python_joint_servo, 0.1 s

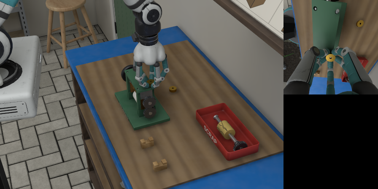R joints -21 32 116 1 32 54, 497 168 150, 0 0 -100, 83 -56 -1, 22, tips 0 -18 147, 17 -6 146, 11 16 146, -12 15 146, -18 -6 146. Torso joints 780. Base. Camera 362 -1067 986, 7 81 -58, 99 -12 -6
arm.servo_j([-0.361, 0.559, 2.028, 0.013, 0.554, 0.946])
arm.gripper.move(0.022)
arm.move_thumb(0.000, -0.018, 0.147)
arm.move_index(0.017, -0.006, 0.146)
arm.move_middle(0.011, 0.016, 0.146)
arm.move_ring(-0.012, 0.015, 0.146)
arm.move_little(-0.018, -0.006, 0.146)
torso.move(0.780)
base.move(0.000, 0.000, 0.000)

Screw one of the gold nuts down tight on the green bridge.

arm.servo_j([-0.362, 0.555, 2.032, -0.003, 0.550, 1.414])
arm.gripper.move(0.007)
arm.move_thumb(0.000, -0.005, 0.140)
arm.move_index(0.000, 0.001, 0.136)
arm.move_middle(0.000, 0.004, 0.137)
arm.move_ring(-0.001, 0.000, 0.136)
arm.move_little(0.000, -0.003, 0.136)
